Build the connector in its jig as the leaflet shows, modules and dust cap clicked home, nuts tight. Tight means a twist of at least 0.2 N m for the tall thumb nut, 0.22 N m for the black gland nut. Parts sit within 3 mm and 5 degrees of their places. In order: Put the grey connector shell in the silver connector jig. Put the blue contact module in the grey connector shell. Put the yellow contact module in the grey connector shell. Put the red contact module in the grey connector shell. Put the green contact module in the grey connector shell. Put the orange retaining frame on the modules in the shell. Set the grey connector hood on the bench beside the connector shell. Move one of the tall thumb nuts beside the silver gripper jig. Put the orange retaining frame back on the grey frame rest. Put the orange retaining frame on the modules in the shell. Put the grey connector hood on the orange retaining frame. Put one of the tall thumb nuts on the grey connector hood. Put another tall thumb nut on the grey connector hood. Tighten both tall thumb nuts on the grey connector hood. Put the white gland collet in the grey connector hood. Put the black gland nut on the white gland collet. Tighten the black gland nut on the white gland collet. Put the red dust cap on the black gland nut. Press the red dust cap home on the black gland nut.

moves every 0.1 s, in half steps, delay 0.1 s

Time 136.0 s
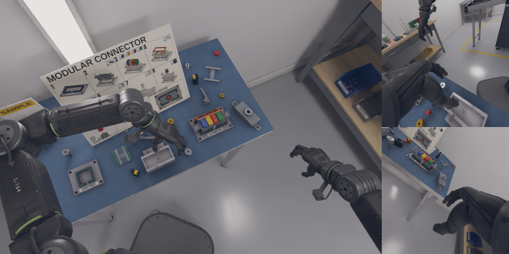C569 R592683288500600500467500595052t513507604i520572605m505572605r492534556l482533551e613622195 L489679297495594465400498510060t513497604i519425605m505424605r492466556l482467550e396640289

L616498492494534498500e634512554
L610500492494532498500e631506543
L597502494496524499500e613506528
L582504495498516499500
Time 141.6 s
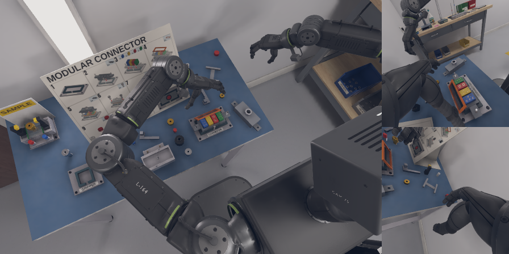C569 R571683390500600500408500540052t513507604i520572605m505572605r492534556l482533551e655622343 L517681342518592465411500455081t513531590i518390590m504390592r489395591l472398574e454644282

L506524500r500504504l502504504
L512540502500502500500t500496504i500506504m500505504r500504504
L516550503t500497502
L516550501500502500500t500498502i500502501m500502502r500501501
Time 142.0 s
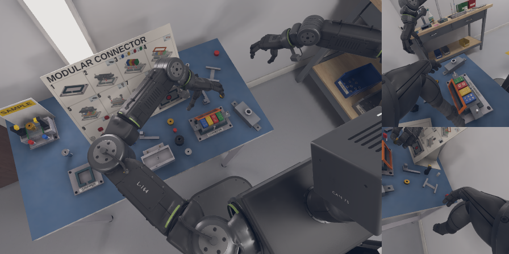C569 R571683390500600500408500540052t513507604i520572605m505572605r492534556l482533551e655622343 L518685342518592465411500455081t513527593i518396595m504395596r489396593l476402578e455645283

L516546501500502500500t500498502
L513536500t500500499i500501501
L508528501t500496502i500504502m500503501
L504516499t500499500i500499500m500501500
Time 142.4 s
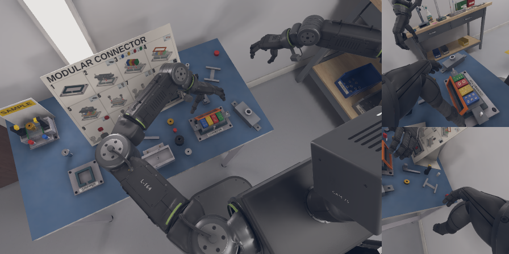C569 R571683390500600500408500540052t513507604i520572605m505572605r492534556l482533551e655622343 L521693343517592464410500456081t513525595i518398596m504397597r489397594l477403578e458650284

L503508499t500495503i500501500m500502500
Lt500491504i500503501m500502500
Lt500490505i500505502m500503501
Lt500504498i500498499m500498500
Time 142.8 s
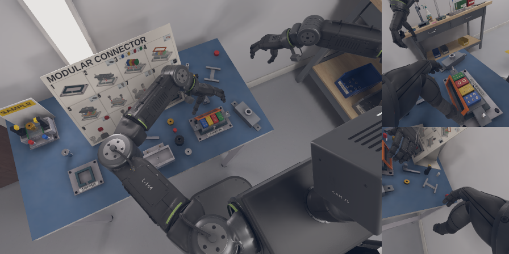C569 R571683390500600500408500540052t513507604i520572605m505572605r492534556l482533551e655622343 L522695343517592464410500456081t513520598i518400597m504400598r489397594l476402578e458651285

hold
hold
hold
L498508493
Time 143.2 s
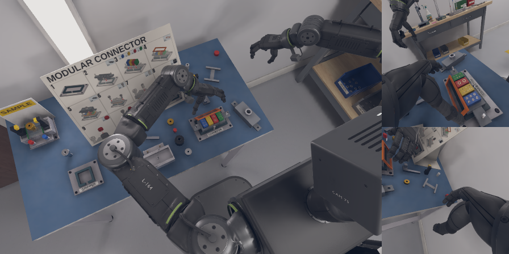C569 R571683390500600500408500540052t513507604i520572605m505572605r492534556l482533551e655622343 L522695343517592465410500456081t513522596i518399596m504398598r489397594l476402578e458651285

L498518487
L499526483
L501530484501502498500
L503530484e499510496
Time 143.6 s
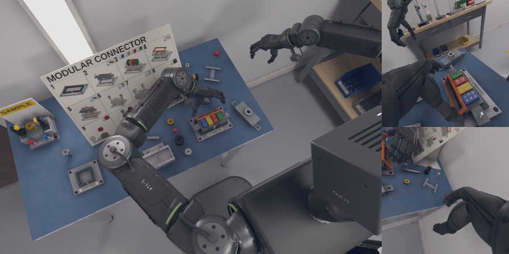C569 R571683390500600500408500540052t513507604i520572605m505572605r492534556l482533551e655622343 L521698342517592464410500456081t513523596i518398596m504398598r489397594l476402578e458652284

L504526487e501506498
L504520489e501506498
L502514492
L500508494
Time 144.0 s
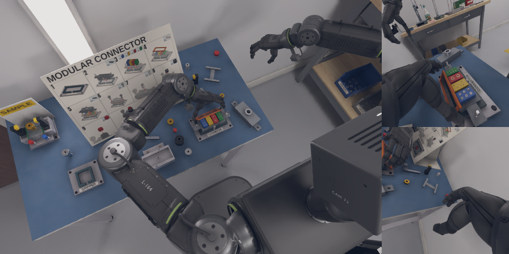C569 R571683390500600500408500540052t513507604i520572605m505572605r492534556l482533551e655622343 L522703340518592465410501457081t513523596i518398596m504398598r489397594l476402578e458654283

L499504496
L499502496
hold
Lt500495503i500504503m500505503r500506504l500505504
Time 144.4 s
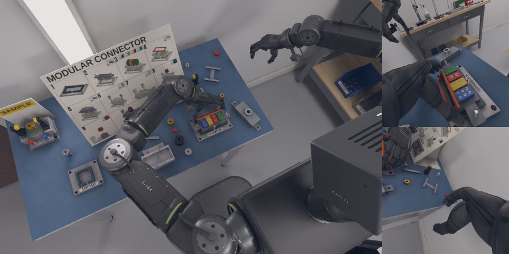C569 R571683390500600500408500540052t513507604i520572605m505572605r492534556l482533551e655622343 L522704339518592465410501457081t513523596i518398596m504398598r489397594l476402578e458655282

Lt500490506i500510506
Li500509507m500505504r500506504l500505504
Li500504503m500505503r500506503l500503502
Lt500503499i500498499m500505503r500505503
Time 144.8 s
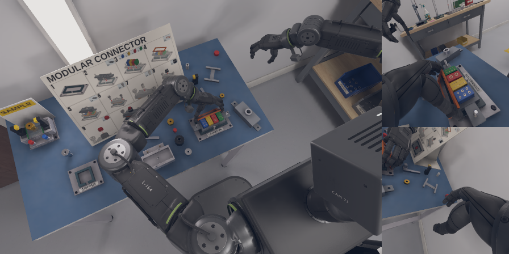C569 R571683390500600500408500540052t513507604i520572605m505572605r492534556l482533551e655622343 L522704339518592465410501457081t512517600i518404601m504402601r489402598l477409583e458655282

Lt500502498i500505502m500501500r500507503l499502502
Lt500497500i500507503m500500499
Lt500490503i500510504m500505501r500500499l499498498
Lt500488504i500508503r500498499
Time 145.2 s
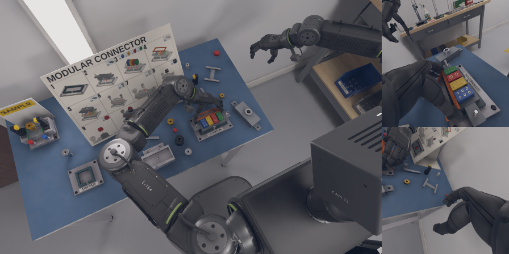C569 R571683390500600500408500540052t513507604i520572605m505572605r492534556l482533551e655622343 L522704339518592465410501457081t512518599i518407602m504405602r489410602l476412586e458655282

hold
Lt500494502i500505502r500506501l500504503
Lt500504499i500496498m500498500r500499500l500500501
Lt500506499i500495498r500498500l500499500
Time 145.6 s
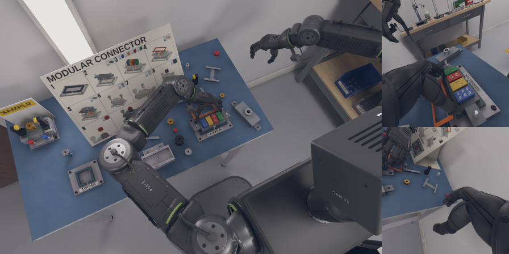C569 R572683390500600500408500540052t513507604i520572605m505572605r492534556l482533551e655622343 L522704339517592465410501457081t513508603i518413605m504410604r489409601l476411585e458655283

Li500494498
Lt499504499i500497499r500499500
Lt500501500i500501500
L499496497t500499500
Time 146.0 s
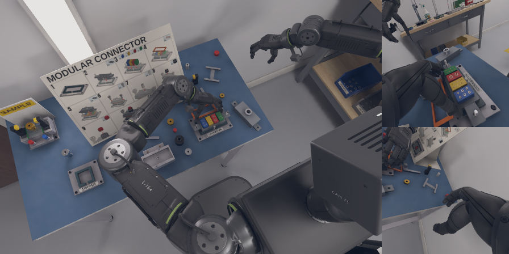C569 R571683390500600500408500540052t513507604i520572605m505572605r492534556l482533551e654622343 L522704339518592464410501457081t513515602i518407603m504408604r489407601l476410585e458655282

L497486501
L496472507
L491458514
L487452515504500501500
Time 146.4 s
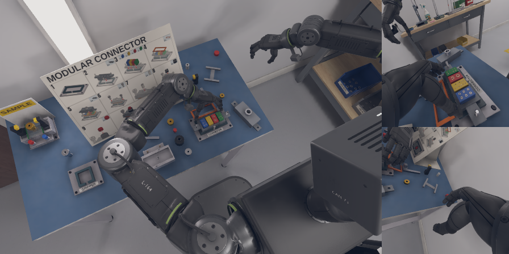C569 R571683390500600500408500540052t513507604i520572605m505572605r492534556l482533551e655622343 L522701340518592465410501457081t513513602i518409603m504408604r489407601l476410585e458654283

L474458508515502507500
L463468498523502512500
L459480491529504514500
L462488488527504513500
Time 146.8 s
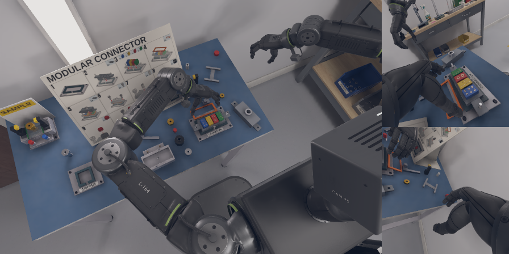C569 R572683390500600500408500540052t513507604i520572605m505572605r492534556l482533551e655622343 L517695342513595473409500458081t513513602i518409603m504408604r489407601l476410584e455650282

L475496492518502508500
hold
hold
hold
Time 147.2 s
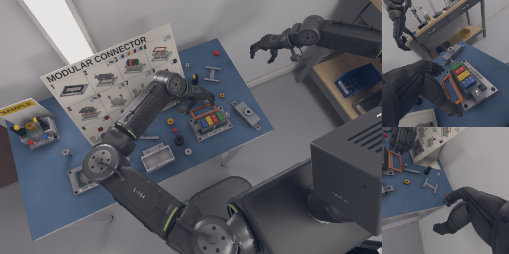C569 R571683390500600500408500540052t513507604i520572605m505572605r492534556l482533551e655622343 L513694342508598483409501459081t513513602i518409603m504408604r489407601l476410584e451648277

hold
Ll500499499
hold
Lt500499501i501501501r500511502l501500500
Lt500498501i502503502m501501501r500540495l502522506
Li502504502m501502501r502556471l505548495
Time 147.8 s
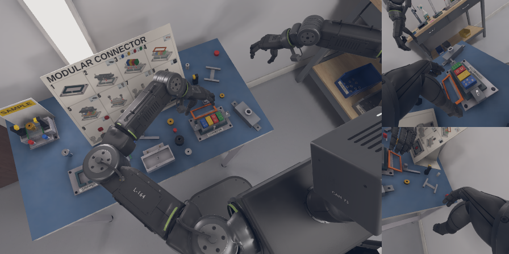C569 R571683390500600500408500540052t513507604i520572605m505572605r492534556l482533551e655622343 L513694342508598482409501459081t513513602i518409603m504408604r489410602l476411585e451648277

Lt500498501i501502501m501502501r502544455l506553472
Lr502519461l504533462
Lr501503481l501510471
Ll500501489
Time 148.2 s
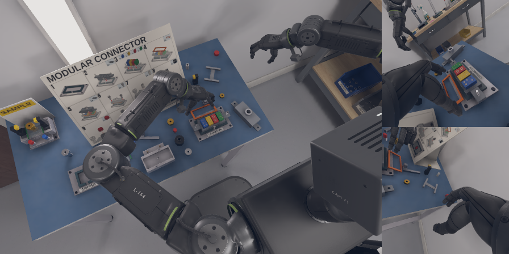C569 R571683390500600500408500540052t513507604i520572605m505572605r492534556l482533551e655622343 L513694342509598482409501459081t513511603i520411604m505410605r491466562l482467564e451648277

Lt500499500i500501500m500502500r500500498l500499495
L497504497502500501500t500494501i500506501m500508500
L492510498t500489501i500511501m500513500
L487518500504500501500t500485501i500513500m501513500
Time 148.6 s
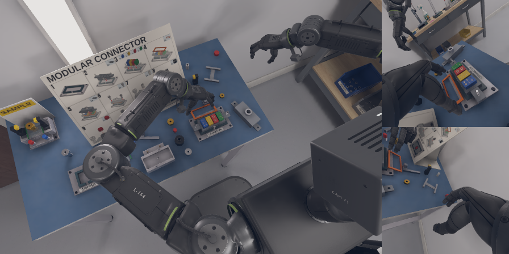C569 R571683390500600500408500540052t513507604i520572605m505572605r492534556l482533551e655622343 L513695342508598483409501459081t513509604i520414605m505413605r492466556l482467551e451648277

L483522501504500501500t500487500i500511500m501513500
L482526503504502501500t500488500i500511500m500512500e499506496
L481526500504502501500t500487500i500512500m500512500
L483524501503500503500t500486500i500512500m500512500
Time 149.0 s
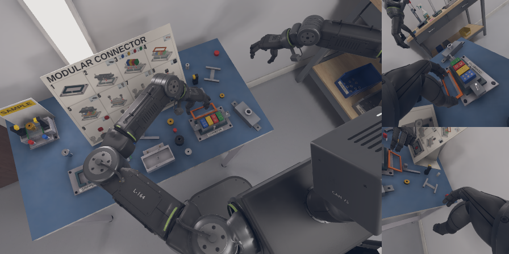C569 R571683390500600500408500540052t513507604i520572605m505572605r492534556l482533551e655622343 L511698342508598484409501459051t513493604i520429605m506430605r492466556l482467550e451650276

L483522501503500503500t500499500i500502500m500502500
L487520500504500501500t500495499i500502499m500502499r500500499l501500499
L490516499504500501500t500499500i500503500m500503500r501500500l501500500
Lt500496500r500500501
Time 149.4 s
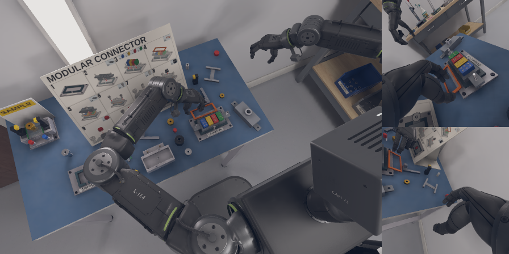C569 R571683390500600500408500540052t513507604i520572605m505572605r492534556l482533551e655622343 L508702343507599486409500460034t513484604i520437605m505438605r492466555l482467550e451651275

L496504499t500497500i500504500r500500501
Lt500497500i500501500m500501500r499500500
Lt500501500
Lt500499500i500501500m500501500
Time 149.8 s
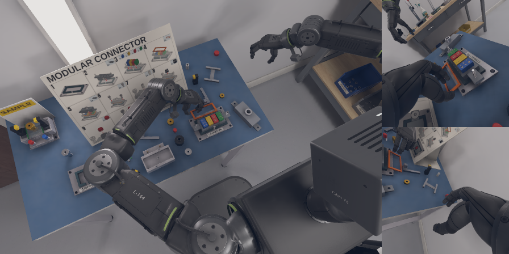C569 R571683390500600500408500540052t513507604i520572605m505572605r492534556l482533551e655622343 L507704343506599487409500459025t513479604i520442605m505442605r492466556l483467550e451652275

Lt500496500i500502500m500502500r500500499l500500499
Lt500497500i500503500m500503500r501500500l500501500
Lt500497500i500502500m500501500
Lt500501500i501500500
Lt500498500i500501500m500501500
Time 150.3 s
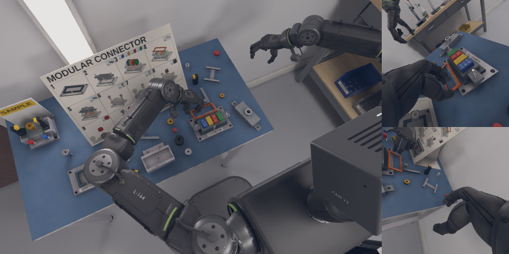C569 R571683390500600500408500540052t513507604i520572605m505572605r492534556l482533551e655622343 L507704343506599487409500459020t513476604i520444605m505444605r492466556l482468550e451652275

Lt500501500i501500500m500500501r499500500l500499500
Lt500498500i500501500m500501500
Lt499500500
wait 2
L501508498
L500518500
L500526500
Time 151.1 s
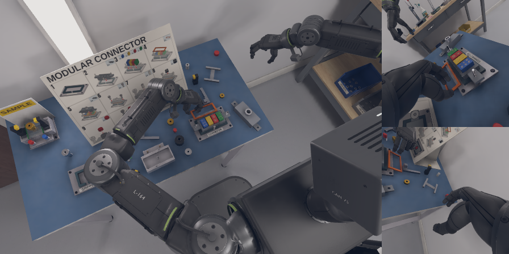C569 R571683390500600500408500540052t513507604i520572605m505572605r492534556l482533551e655622343 L507704343506599487409500460019t512476604i520445605m505445605r491466556l482467550e451652275

L500528500
L501524498
L501520498
L501514498
